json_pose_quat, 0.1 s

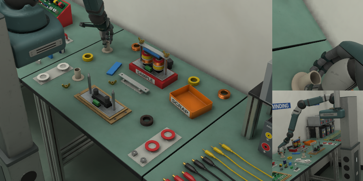R 589 326 45, 0 0 -100, 86 51 0, 21, tips 15 27 124, 24 64 125, 7 63 125. Base. Camera -419 -1095 1136, 50 60 -62, 76 -65 -1
{"arm": {"position": [0.589, 0.326, 0.045], "rotation": [0.001, 0.497, 0.868, -0.001], "gripper": 0.021, "thumb": [0.015, 0.027, 0.124], "index": [0.024, 0.064, 0.125], "middle": [0.007, 0.063, 0.125]}, "base": [0.000, 0.000, 0.000]}

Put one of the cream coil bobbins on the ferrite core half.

{"arm": {"position": [0.585, 0.321, 0.063], "rotation": [0.000, 0.499, 0.867, -0.001], "gripper": 0.006, "thumb": [0.016, 0.040, 0.121], "index": [0.023, 0.057, 0.123], "middle": [0.006, 0.056, 0.122]}}
